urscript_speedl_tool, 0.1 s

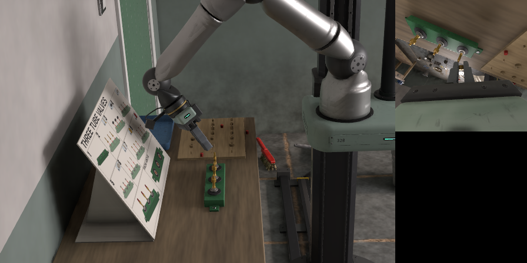R -22 801 1627, 56 82 -16, -25 34 91, 11. Base. Camera 893, -2 42 91, 100 6 0

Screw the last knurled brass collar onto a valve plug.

speedl(in_tool([-0.050, -0.057, -0.011, -0.31, -0.61, 1.18]), a=5)
rq_move(255)
set_base([0.000, 0.000, 0.00])
